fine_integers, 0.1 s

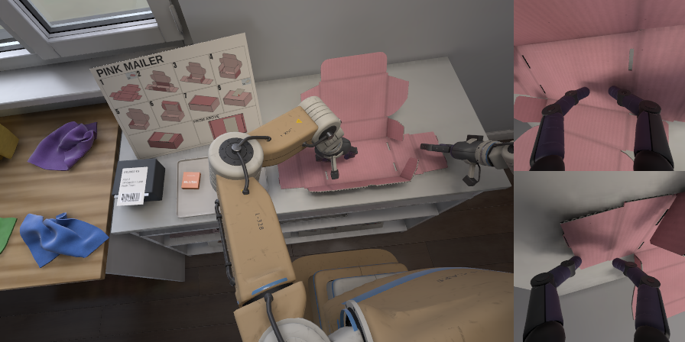R 453 -203 798, 58 24 -78, 0 95 30, 47, tips 0 -36 147, 0 28 146. L 458 68 785, 14 -34 -93, 8 94 -33, 28, tips 0 22 145, 0 -23 146. Base. Camera 107 282 1559, 40 4 -91, -9 -99 -8
45251,-20321,79753,1251,25040,3806,4707,0,-3586,14713,0,2782,14646,45807,6768,78539,800,29439,-5122,2793,0,2188,14535,0,-2264,14631,0,0,0

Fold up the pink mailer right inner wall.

45258,-19385,80795,1244,25030,3973,3268,0,-2086,14413,0,2735,14626,45465,6748,77144,782,29505,-5350,4657,0,3984,14935,0,-2251,14648,-1,7,1
